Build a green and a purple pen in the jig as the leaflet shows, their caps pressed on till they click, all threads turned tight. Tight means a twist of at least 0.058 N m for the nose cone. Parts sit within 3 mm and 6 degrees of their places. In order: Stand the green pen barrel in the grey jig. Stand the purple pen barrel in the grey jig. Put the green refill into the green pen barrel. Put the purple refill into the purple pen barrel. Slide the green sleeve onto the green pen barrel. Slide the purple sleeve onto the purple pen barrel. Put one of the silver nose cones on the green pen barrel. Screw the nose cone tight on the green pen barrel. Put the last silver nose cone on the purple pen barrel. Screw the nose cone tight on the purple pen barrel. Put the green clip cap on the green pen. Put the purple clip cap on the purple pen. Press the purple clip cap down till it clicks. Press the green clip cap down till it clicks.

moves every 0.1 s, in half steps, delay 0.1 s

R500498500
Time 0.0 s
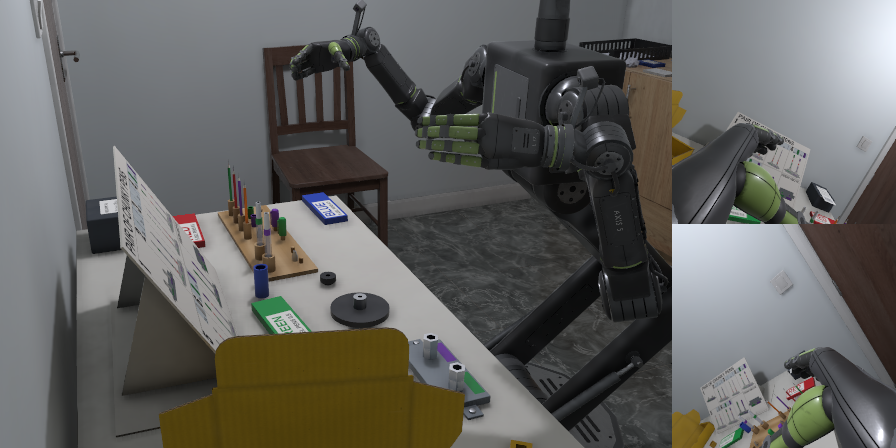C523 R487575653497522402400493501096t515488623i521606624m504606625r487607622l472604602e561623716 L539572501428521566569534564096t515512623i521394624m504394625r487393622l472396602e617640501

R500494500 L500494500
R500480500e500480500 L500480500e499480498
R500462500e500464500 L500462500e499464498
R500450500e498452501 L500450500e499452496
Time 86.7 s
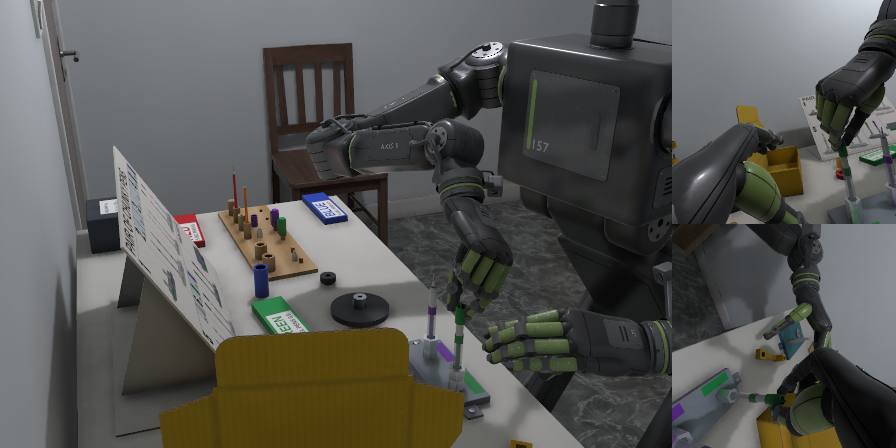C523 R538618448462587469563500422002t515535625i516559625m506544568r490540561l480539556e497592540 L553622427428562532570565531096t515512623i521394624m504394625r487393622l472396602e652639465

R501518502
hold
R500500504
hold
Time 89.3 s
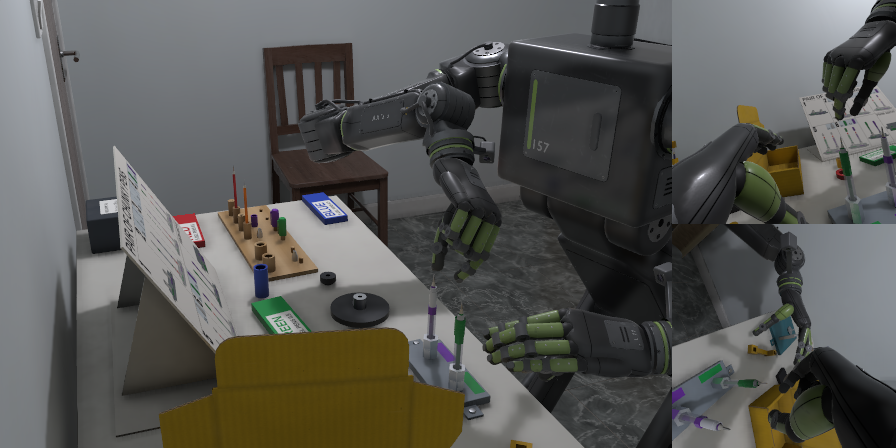C523 R532604459461587471560500420012t514527625i515566626m506544574r490540566l479539559e492584549 L553622427428562532570565531096t515512623i521394624m504394625r487393622l472396602e652639465

R444508596501510497500
R444512596503512497500
R444512596503512497500
R444512596503512497500
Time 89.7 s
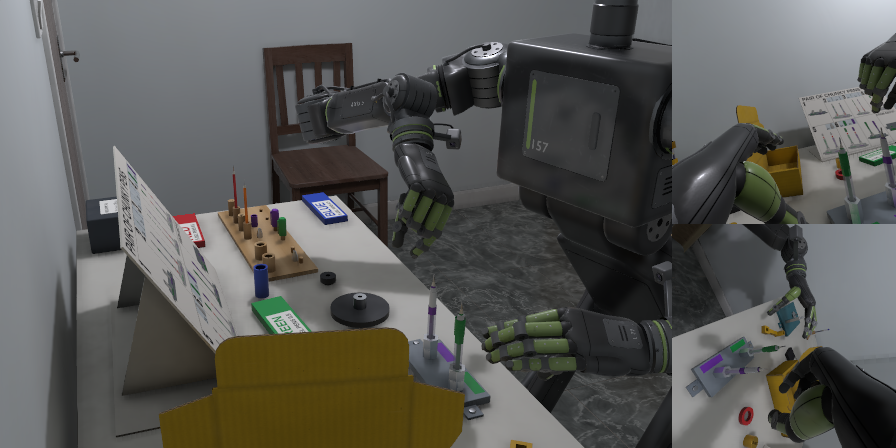C523 R519606479461589475553500415012t514527625i515566626m506544574r490540566l479539559e491583575 L553621427428562532570565531096t515512623i521394624m504394625r487393622l472396602e652639465

R443510594501514497500
R443510594501514497500
R444512596503514497500
R442512596503516497500
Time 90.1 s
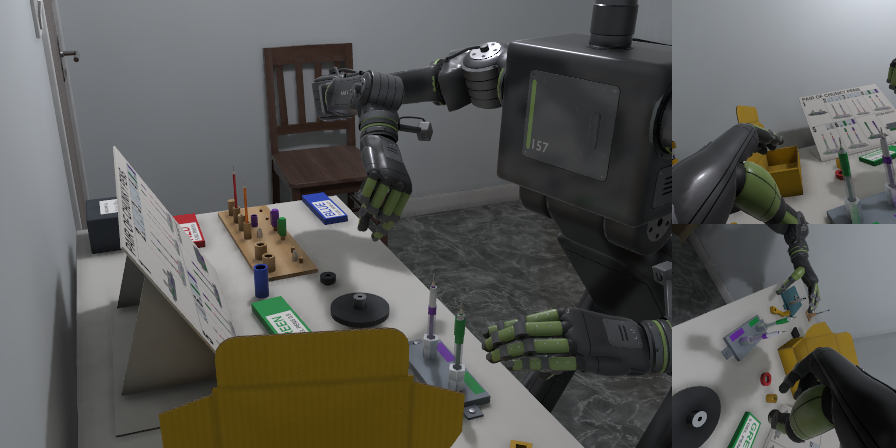C523 R507609500460590480544499410012t514527625i515566626m506544574r490540566l479539559e500578603 L553621427428562532570565531096t515512623i521394624m504394625r487393622l472396602e652639465

R443512594503516497500
R443512594503516497500
R440512592501516497500
R441512594501516497500
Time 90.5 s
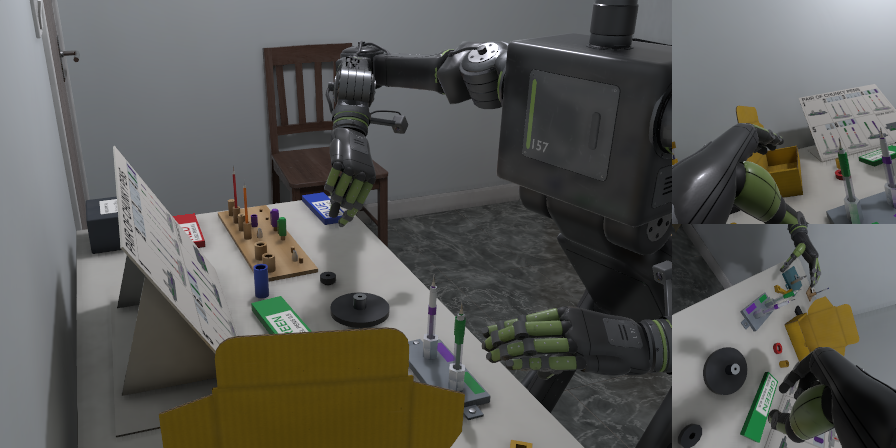C523 R494612520460591485533499406012t514527625i515566626m506544574r490540566l479539559e515567623 L553621427428562532570565530096t515512623i521394624m504394625r487393622l472396602e652639465

R443512594503514497500
R443512594502514495500
R442512592500516496500
R440512592501516497500e548474525
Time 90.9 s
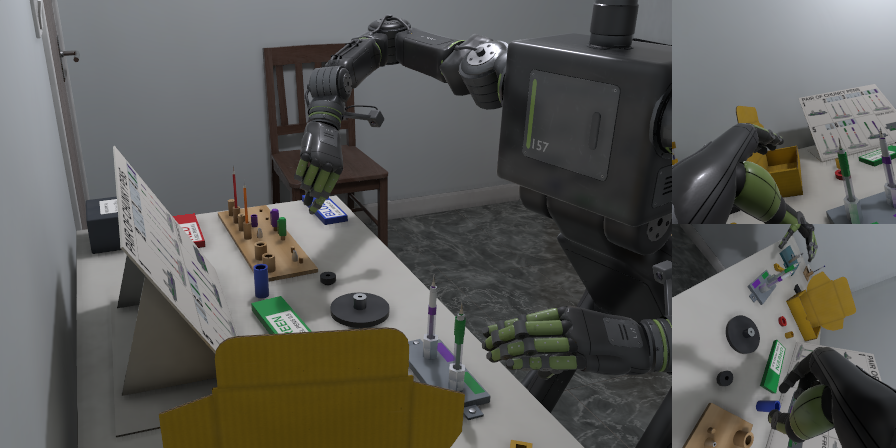C523 R482615541462592491522499403012t514527625i515566626m506544574r490540566l479539559e528555632 L553621427428562532570565530096t515512623i521394624m504394625r487393622l472396602e652639465

R442512592503514497500
R442510592503514497500
R443512594501514497500
R442512592501512497500
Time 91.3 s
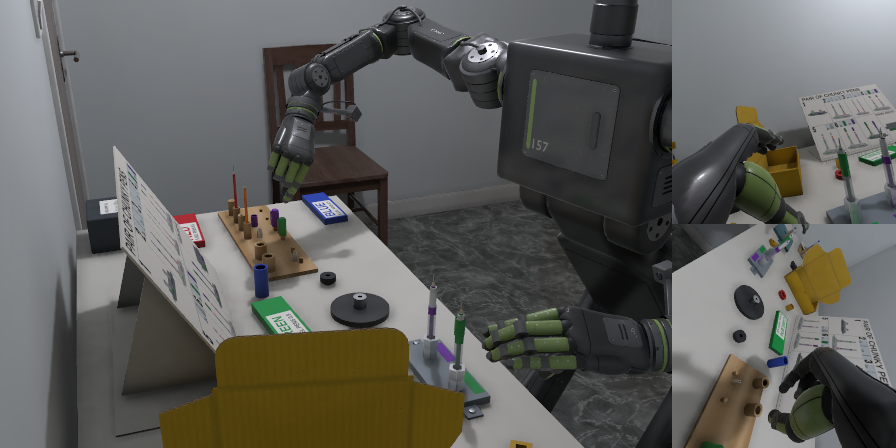C523 R469617562463593495512500401012t514527625i515566626m506544574r490540566l479539559e535553636 L553621427428562532570565530096t515512623i521394624m504394625r487393622l472396602e652639465

R442512592501512497500
R442512592501512497500
R443518589501512497500
R451536576501510497500
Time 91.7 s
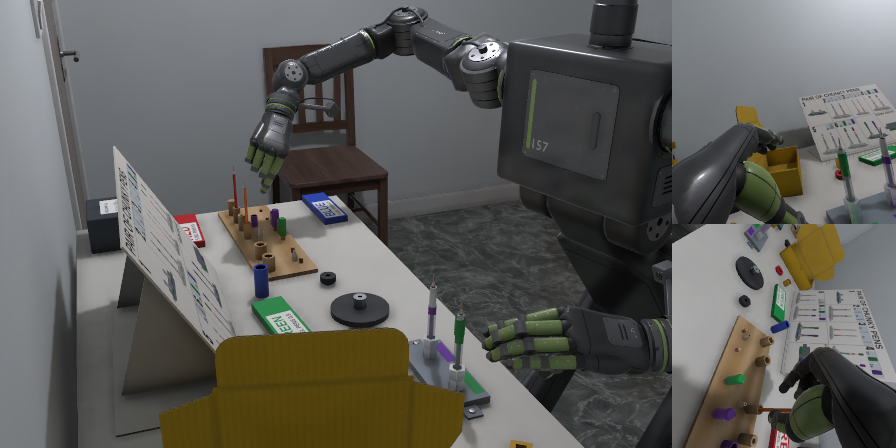C523 R457621582465594499503500400012t514527625i515566626m506544574r490540566l479539559e535554636 L553621427428562532570565530096t515512623i521394624m504394625r487393622l472396602e652639465

R462556559501510497500
R480558533
R492550514502504499500
R501528502
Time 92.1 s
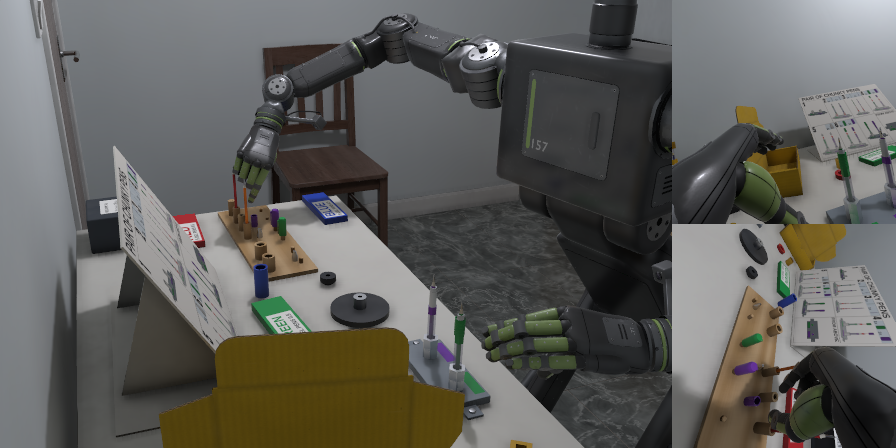C523 R452633591467594500498500400012t514527625i515566626m506544574r490540566l479539559e531557634 L553621427428562532570565530096t515512623i521394624m504394625r487393622l472396602e652639465

hold
hold
hold
R499498498
hold
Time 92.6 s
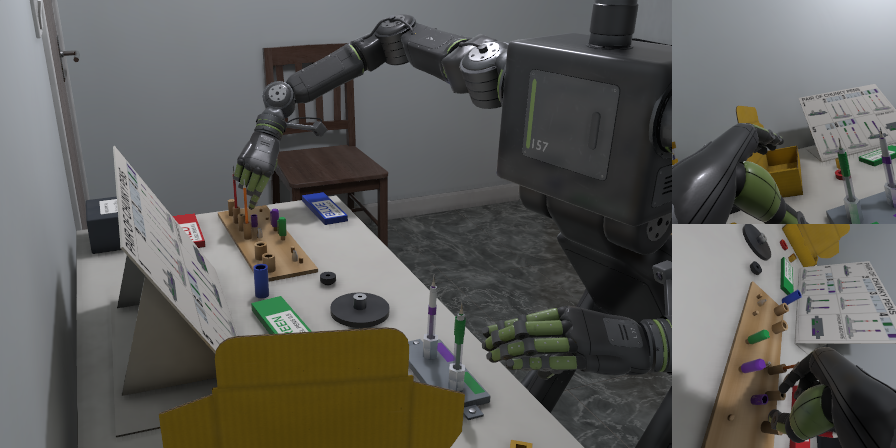C523 R452634591467594501498500400012t514527625i515566626m506544574r490540566l479539559e531557634 L553621427428562532570565530096t515512623i521394624m504394625r487393622l472396602e652639465

R499510496
R500528496
R500540496
R500538496
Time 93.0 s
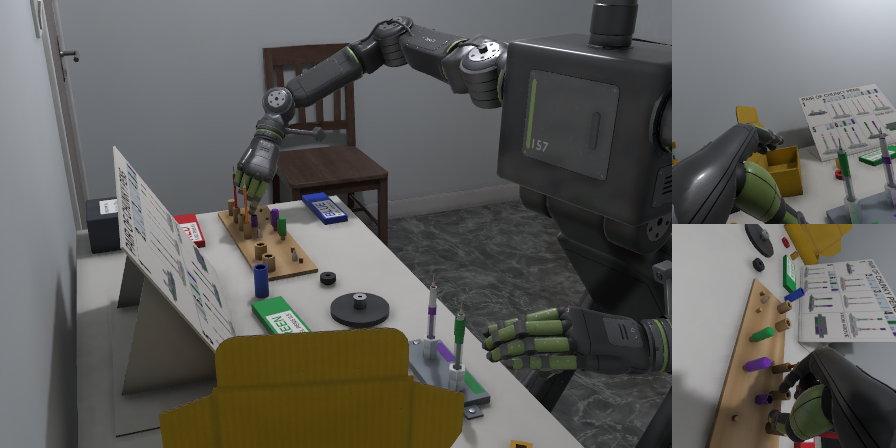C523 R452639591467594501498500400012t514527625i515566626m506544574r490540566l479539559e529559633 L553621427428562532570565530096t515512623i521394624m504394625r487393622l472396602e652639465

R501524497
R501508497
hold
hold
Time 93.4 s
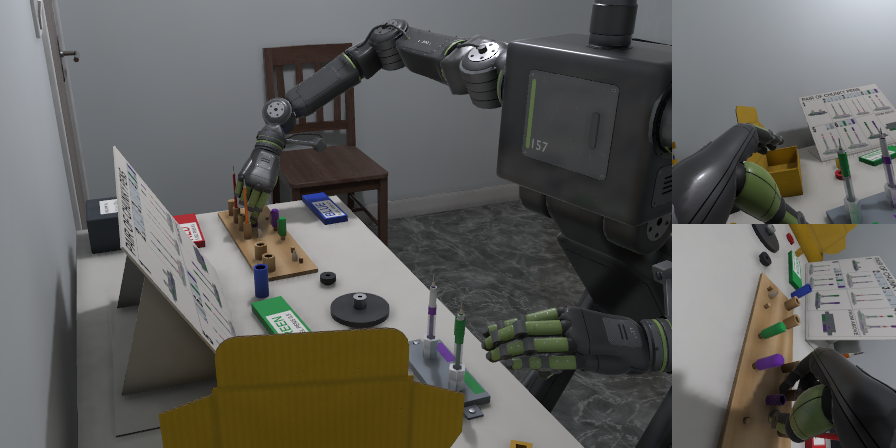C523 R452643591467594501498500400012t514527625i515566626m506544574r490540566l479539559e528560632 L553621427428562532570565530096t515512623i521394624m504394625r487393622l472396602e652639465

hold
hold
R501498497
R500498496
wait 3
Rt501507500i501494500
hold
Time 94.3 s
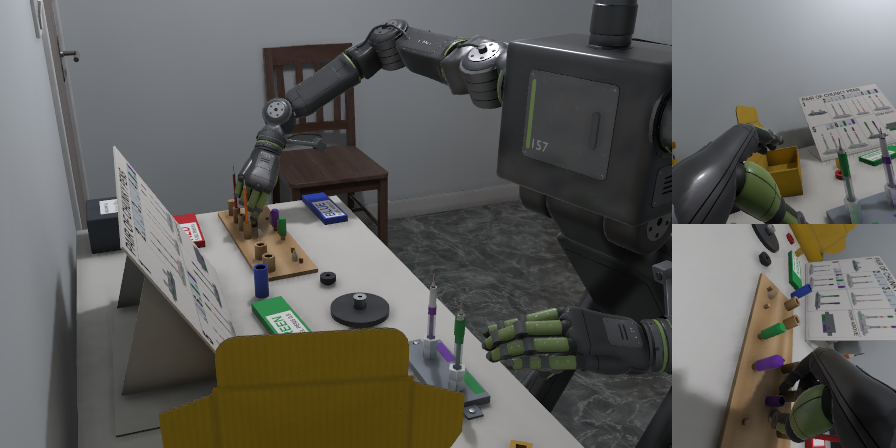C523 R452643590467594501498500400012t515527625i515566626m506544574r490540566l479539559e527560632 L553621427428562532570565530096t515512623i521394624m504394625r487393622l472396602e652639465

Ri501494500
Rt500506500i501494500
Rt500502500i500497500
Rt500505498i500495498m500500499r500500499l500500499
